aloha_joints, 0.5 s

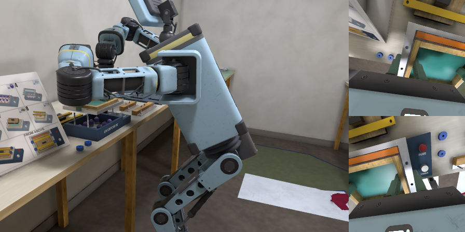R joints 148 12 -109 111 -68 70 104, 395 1 931, -1 -1 -100, -24 -97 1, 33. L joints 116 43 -76 120 92 -101 -117, 438 173 932, 1 0 -100, -24 -97 0, 32. Torso joints 359. Base. Camera -10 1227 1250, 7 -95 -29, -99 -9 6
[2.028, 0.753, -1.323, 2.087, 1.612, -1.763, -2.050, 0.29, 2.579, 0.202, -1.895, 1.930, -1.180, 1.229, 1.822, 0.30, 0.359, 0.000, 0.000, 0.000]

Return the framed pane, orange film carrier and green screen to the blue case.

[2.010, 0.752, -1.334, 2.090, 1.589, -1.749, -2.041, 0.23, 2.565, 0.192, -1.909, 1.924, -1.201, 1.221, 1.818, 0.23, 0.359, 0.000, 0.000, 0.000]
